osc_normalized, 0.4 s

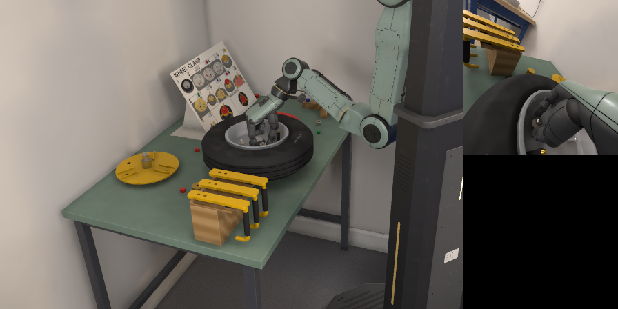R 432 227 850, 0 0 -100, 25 97 0, 11, tips 15 35 149, 26 76 150, 8 54 83, -14 51 75. Base. Camera -956 907 1647, 82 -33 -47, -42 -91 -8

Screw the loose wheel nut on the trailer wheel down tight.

[0.000, 0.000, 0.000, 0.000, 0.000, 0.000, 1.00, -0.003, 0.075, -0.005, 0.007, -0.074, -0.011, 0.000, 0.000, 0.000, 0.000, 0.000, 0.000, 0.000, 0.000, 0.000]
